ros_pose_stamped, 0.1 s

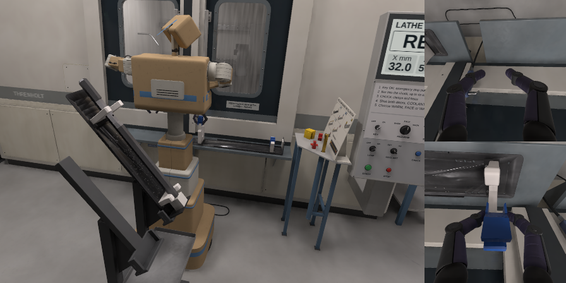R 413 -59 823, 34 -1 -94, 0 100 -1, 28, tips 0 -22 145, 0 23 146. L 345 301 897, 37 -7 -93, 0 100 -8, 37, tips 0 28 146, 0 -26 147. Base. Camera -1508 -531 1525, 90 18 -40, 21 -98 4
right_pose: {position: {x: 0.4127, y: -0.0589, z: 0.8226}, orientation: {x: 0.001, y: 0.985, z: -0.003, w: 0.170}}
right_gripper: {position: 0.0280}
right_thumb: {thumb_x: 0.0000, thumb_y: -0.0216, thumb_z: 0.1453}
right_index: {index_x: 0.0000, index_y: 0.0231, index_z: 0.1461}
left_pose: {position: {x: 0.3455, y: 0.3014, z: 0.8968}, orientation: {x: -0.010, y: 0.982, z: -0.039, w: 0.187}}
left_gripper: {position: 0.0372}
left_thumb: {thumb_x: 0.0000, thumb_y: 0.0275, thumb_z: 0.1465}
left_index: {index_x: 0.0000, index_y: -0.0263, index_z: 0.1468}
base: {forward: 0.0000, left: 0.0000, turn_left: 0.000}

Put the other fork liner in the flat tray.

right_pose: {position: {x: 0.4121, y: -0.0616, z: 0.8162}, orientation: {x: -0.002, y: 0.985, z: -0.003, w: 0.170}}
right_gripper: {position: 0.0132}
right_thumb: {thumb_x: 0.0000, thumb_y: 0.0033, thumb_z: 0.1346}
right_index: {index_x: 0.0000, index_y: -0.0148, index_z: 0.1271}
left_pose: {position: {x: 0.3455, y: 0.3012, z: 0.8969}, orientation: {x: -0.009, y: 0.982, z: -0.039, w: 0.187}}
left_gripper: {position: 0.0370}
left_index: {index_x: 0.0000, index_y: -0.0262, index_z: 0.1468}
base: {forward: 0.0000, left: -0.0002, turn_left: 0.000}
